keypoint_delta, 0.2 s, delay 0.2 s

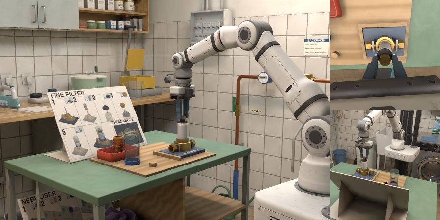R 72 272 1675, 0 100 0, 64 0 76, 32. Camera 441, 0 15 99, 100 0 0

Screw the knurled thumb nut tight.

R500501500548500491450500510
